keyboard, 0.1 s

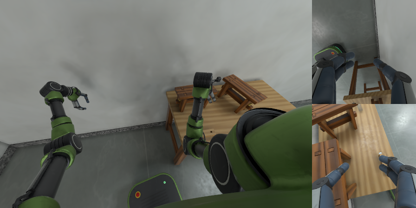R 346 515 487, 57 82 2, 3 0 -100, 69, tips 0 -44 146, 12 43 147, -12 43 147. L -524 638 510, 16 99 2, 14 -4 99, 44, tips 0 31 146, 12 -29 147, -12 -31 147. Base. Camera 1578, 0 78 63, 100 0 0

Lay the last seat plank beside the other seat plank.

R> d1 s3
